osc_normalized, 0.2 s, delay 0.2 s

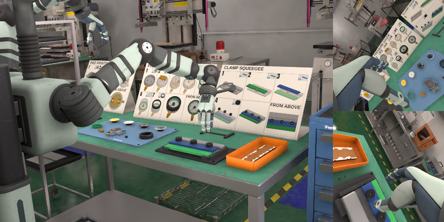R 485 -383 907, 0 0 -100, -94 -33 0, 53, tips 12 7 104, 20 72 105, 6 72 105, -9 34 55. L 443 124 1218, 0 0 -100, -100 0 0, 81, tips 13 10 103, 18 -89 104, 3 -89 105, -11 -90 102. Base. Camera -611 -1126 1298, 74 63 -24, 64 -77 -6

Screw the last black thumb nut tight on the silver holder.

[-0.040, 0.018, 0.111, 0.004, 0.002, 0.625, -0.31, 0.000, 0.000, 0.000, 0.000, 0.000, 0.000, 0.000, 0.000, 0.000, 0.000, 0.000, 0.000, -0.001, 0.002, 0.000, 0.000, 0.000, 0.000, -1.00, 0.000, 0.000, 0.000, 0.000, 0.000, 0.000, 0.000, 0.000, 0.000, 0.000, 0.000, 0.000, 0.000, 0.000, 0.000]
